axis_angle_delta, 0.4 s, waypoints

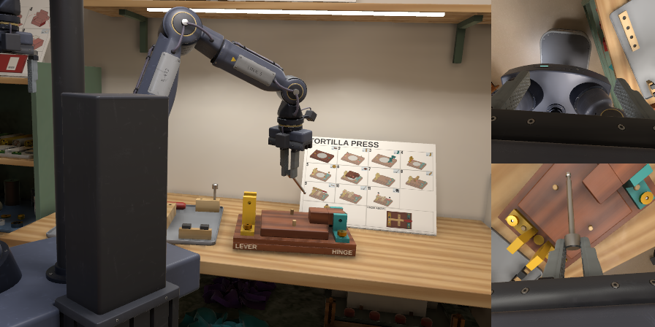R -102 -606 202, 4 -13 -99, -100 4 -4, 19. L 303 -53 404, 0 0 -100, 0 -100 0, 110. Base. Camera -739 433 436, 59 -78 -17, -79 -61 4

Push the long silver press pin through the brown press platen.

right position: -12.8 2.0 -1.1; rotation: -0.74 -0.03 0.68 26.2; gripper: 0.0
left position: 0.0 0.0 0.0
base: 0.0 0.0 0.0
